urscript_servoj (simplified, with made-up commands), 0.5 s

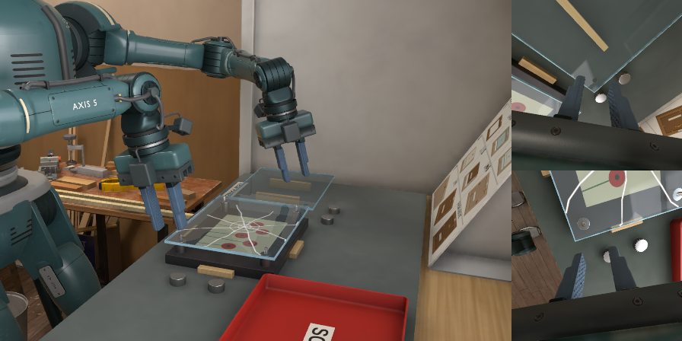R joints 78 44 -84 118 72 -83 -15, 430 -131 99, 20 10 -98, 98 -4 20, 32. L joints 81 40 -85 91 69 -85 -5, 552 210 99, 24 9 -97, 80 54 25, 32. Torso joints 417. Base. Camera 810 -882 431, -29 91 -28, 95 31 2
right: servoj([1.3677, 0.7754, -1.4737, 2.0550, 1.2568, -1.4467, -0.2567])
right: rq_move(181)
left: servoj([1.4136, 0.6976, -1.4804, 1.5946, 1.2041, -1.4772, -0.0795])
left: rq_move(181)
set_torso([0.417])
set_base([0.000, 0.000, 0.0000])

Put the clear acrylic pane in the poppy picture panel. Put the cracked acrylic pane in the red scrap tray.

right: servoj([1.2686, 0.8586, -1.5230, 2.3006, 0.9069, -1.1048, -0.7979])
left: servoj([1.3226, 1.1359, -1.5671, 2.2176, 0.7692, -1.2300, -0.3007])
set_base([0.000, 0.000, -0.0001])
